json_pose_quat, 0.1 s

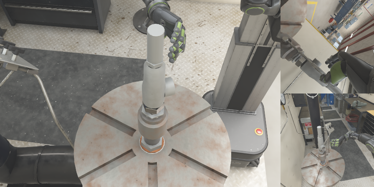R 415 -439 329, 96 -29 0, 29 96 0, 36, tips 16 25 113, 25 79 114, 6 75 114, -11 76 111, -28 72 99. Camera 911 -417 868, -56 -9 -83, -14 99 -2
{"arm": {"position": [0.415, -0.439, 0.329], "rotation": [0.699, 0.104, 0.700, -0.103], "gripper": 0.036, "thumb": [0.016, 0.025, 0.113], "index": [0.025, 0.079, 0.114], "middle": [0.006, 0.075, 0.114], "ring": [-0.011, 0.076, 0.111], "little": [-0.028, 0.072, 0.099]}}

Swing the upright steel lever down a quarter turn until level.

{"arm": {"position": [0.428, -0.444, 0.329], "rotation": [0.699, 0.105, 0.700, -0.104], "gripper": 0.031, "thumb": [0.016, 0.028, 0.113], "middle": [0.006, 0.071, 0.114], "ring": [-0.011, 0.071, 0.111], "little": [-0.028, 0.071, 0.099]}}
